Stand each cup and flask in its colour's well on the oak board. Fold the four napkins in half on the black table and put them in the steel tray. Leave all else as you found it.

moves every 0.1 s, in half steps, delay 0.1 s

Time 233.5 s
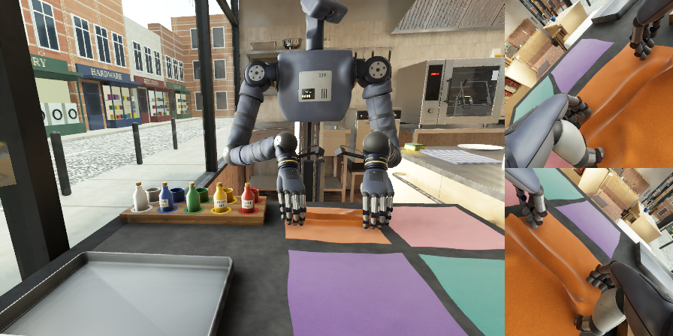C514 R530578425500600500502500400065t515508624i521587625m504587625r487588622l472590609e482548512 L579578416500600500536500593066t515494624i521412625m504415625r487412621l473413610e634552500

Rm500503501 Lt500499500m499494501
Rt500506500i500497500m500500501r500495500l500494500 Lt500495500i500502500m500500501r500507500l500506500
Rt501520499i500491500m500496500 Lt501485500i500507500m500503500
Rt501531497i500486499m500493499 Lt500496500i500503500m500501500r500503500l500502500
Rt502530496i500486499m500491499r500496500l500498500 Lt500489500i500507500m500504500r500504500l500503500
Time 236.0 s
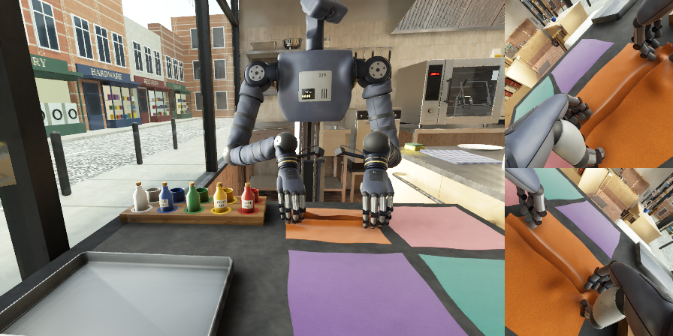C514 R530578425500600499502499400024t516534621i521568624m504577625r487574622l473575610e482548512 L579578416500600500536500593060t515491624i521416625m504417625r487416621l472413609e634552500

Rm500494500r500494500l500494500
Rt499490502i500505501m500500501r500502500l500503500 Lm500495501
Rt500483502i500514501m500509501r500510500l501512499 Lm500494501
Rt500482501i500515500m500514500r500517500l501515500
Rt500481500i500512500m500515500
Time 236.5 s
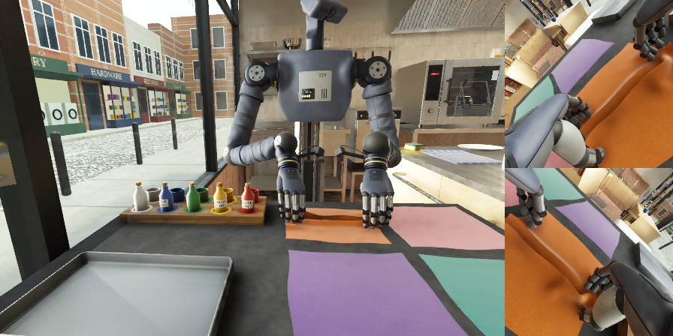C514 R530577425500600499502499400040t515522624i521577625m504577625r487575622l473578609e482548512 L579578417500600500536500593060t515491624i521416625m504416625r487416621l472413609e634552500

Rt500484500m500512500r500507499l500504500
Rt500487500i500502500l499503500
hold
Lm499494501
Rt500500499m500503500
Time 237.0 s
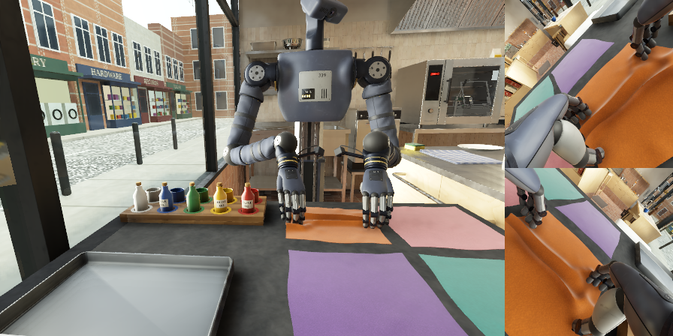C514 R530578425500600500502500400069t515502624i521585625m504588625r487585621l472587610e482548512 L579578417500600500536500593060t515491624i521416625m504416625r487416621l472413609e634552500

Rt500502500m501502501
Rt500504500
Rt500505500i500499500m500501501
Rt500505500m500501501
Rt500505500m500500501 Lm500494502
Rt500497501i500505501m500506501r500505500l500504499 Lt500503500i500496500m500489501r500496500l500496500
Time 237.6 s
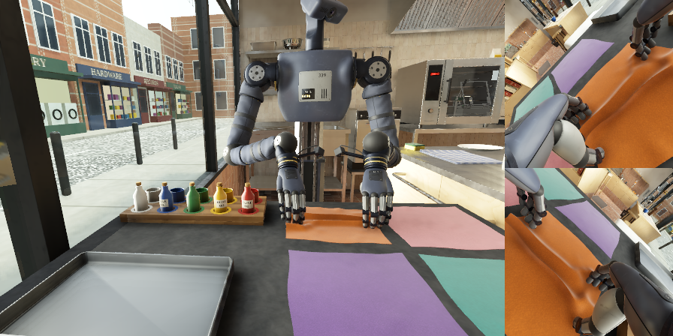C514 R530577425500600499502499400062t515508624i521584625m504587625r487585621l472587610e482548512 L579578417500600500536500593060t515491624i521416625m504416625r487416621l472413609e634552500

Rt500486500i500514500m500516500r500513500l500511496 Lt500512500i500488500m500479500r500487500l500490497
Rt500477498i500517500m500527499r500517500l501512495 Lt500520500i500482500m500468498r501484500l500485494
Rt500477495i500513499m500528497l500509496 Lt500517499m501467496r500483500l500488494
Rt500490498i500508499m500523497r500507500l499507496 Li500492499m501476495l500492496
Rt499500500m500512497r500505500 Li500496499m500495498r500495500
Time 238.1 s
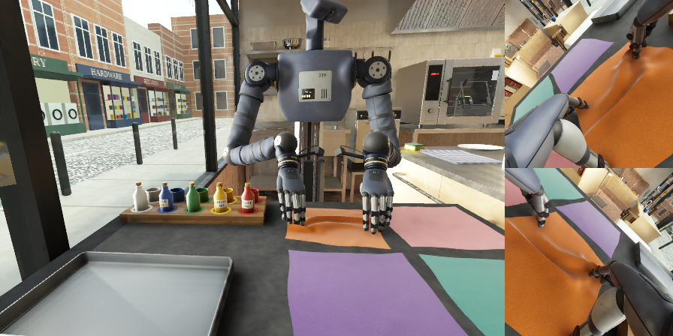C514 R530578425500600500502500400096t515484621i521604625m504616623r487603621l472601604e482548512 L579578417500600500536500593096t515511623i521398625m504379622r487394622l472398604e634552500

Rt500504502m500497501 Lm500511503
Rt500503501i500502499m500489502 Li500496499m500515504
Ri500503499m500488502
Lm500508501
Rm500494501 Li501500500m500508501
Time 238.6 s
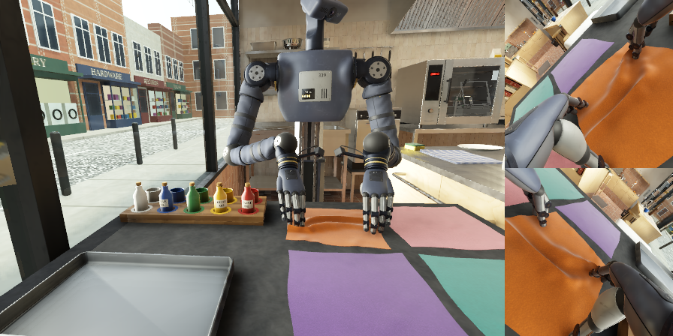C514 R530578425500600500502500400096t515488623i521606624m504610624r487607621l472601604e482548512 L579578416500600500536500593096t515512623i521394624m504389624r487393622l472396602e634552500

Ri500501500m500494502 Li500499500m499508501
Ri500499500m500493502 Li500499500m499507501
Lm500507502
Rm500493501
Rm500493501
Rm500493501 Lm500507501
hold
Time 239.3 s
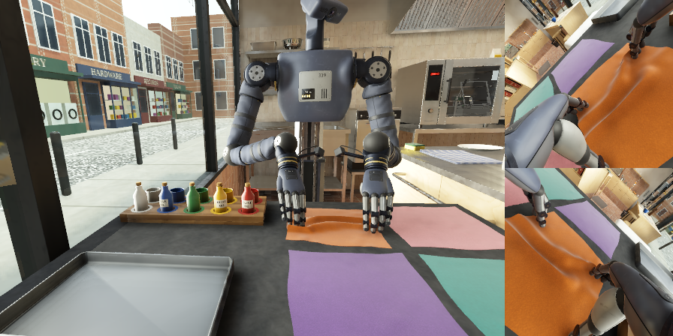C514 R530578425500600499502499400096t515488623i521606624m504607625r487607621l472601604e482548512 L579578416500600500536500593096t515512623i521395625m504394625r487393622l472396602e634552500

hold
hold
hold
Rm499494502
hold
hold
hold
Rm500494501
hold
hold
Rl500503498
hold
Lm500506502
Rm500494500
hold
hold
Lm501505501
Rm500496501
hold
hold
Rm500497501
Lm500505500
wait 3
Rm500497501
Rm500498501 L499502502500500500500
R500502503497500500500 L500502503497500500500
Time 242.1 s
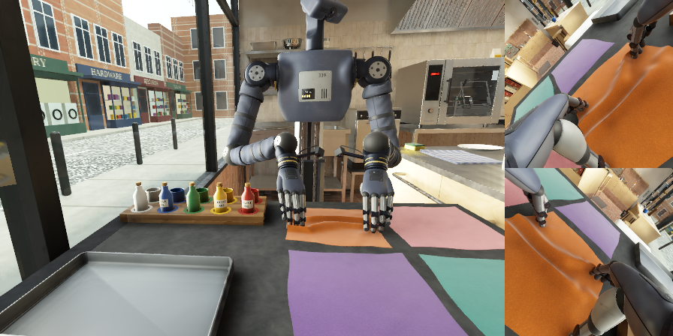C514 R530578425500600499502499400096t515488623i521606624m504605625r487607621l473601604e482548512 L579578416500600499536501593096t515512623i521395625m504395625r487393622l472396602e634552500

R500502503493500499500 L500500503493500502500m500504501
R500498503490500500500 L500496503491500505500
R499498504490500500500m500501499 L503496502489500504500m500498500
R501500506490500500500m500502499 L503498502490500503500m500496500
R501500506490500500500 L501500506492500504500t500501500
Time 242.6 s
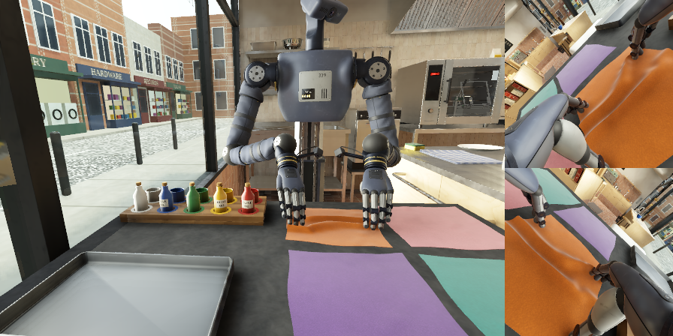C514 R530577425500600491502491400096t515489623i521606624m504605625r487607621l473601604e481549516 L579577417497600491536509593096t515511623i521395625m504396626r487393622l472396602e636552505

R501502508m500502500 L501502508
R501504511m500501500 L503504510m500499499
R503506512t501497499 L504504511
R503506515 L503504512t501505499
R504506518t501493498 L502504514t502506498
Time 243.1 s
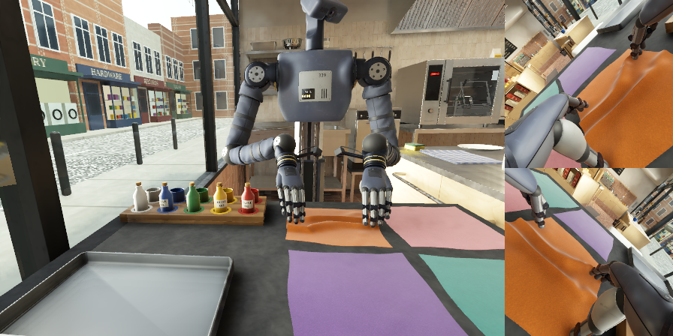C514 R531576428500599489502489401096t514492624i521606624m504606625r487607621l473602604e481549519 L579576419496599489536511593096t514508624i521395625m504394625r487393622l472396602e637552508

R503504515t502493498 L503504515t502507498
R503504515t502493497 L503504512t502507498
R503504515 L503504512
R504504514 L503504512t501505498
R504502514t502498499 L503504512
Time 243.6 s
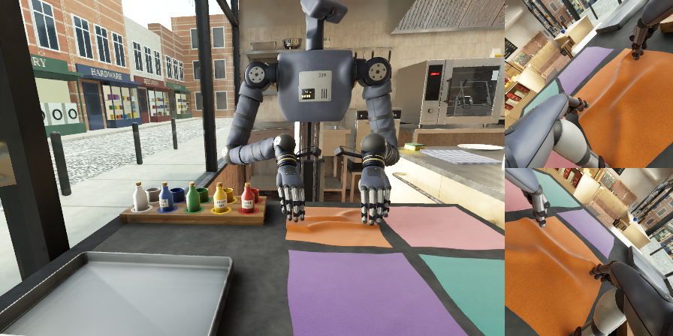C514 R531577431500599489502489401096t515487622i521606624m504606625r487607621l473602604e480549522 L580577422496599489536511593096t515513623i521395625m504394625r487393622l472396602e638552511

R504502514t503500500 L503502512t501503499
R502502514t502501500 L502502514
R502502514t502501500 L503502512
R503502512t501500500 L501502511t501502499
R504502508t499499500
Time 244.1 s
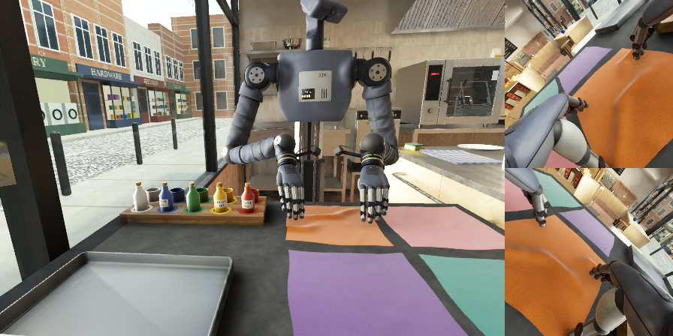C514 R532577434500599488502488401096t516491623i521606624m504606625r487607621l473602603e480549525 L580577425496599490536511593096t515514622i521395625m504394625r487393622l472396602e639552513

L500502503t500501499
L502502501t501500500
Rt501497499
hold
Lt500501500
Rt500497498 Lt500501500
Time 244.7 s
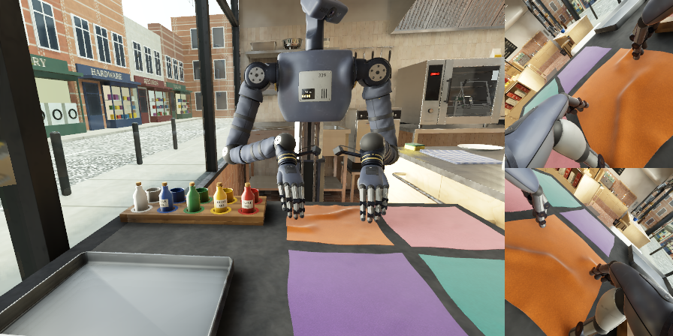C514 R532577435500599489502489401096t516492623i521606624m504606625r487607621l473602603e480549525 L580577426496599490536511593096t516513623i521395625m504394625r487393622l472396602e640552514

Rt500496498 Lt499500500
Rt499496499
Rt502497500
Rt499499500 Lt499499500
Rt503499499
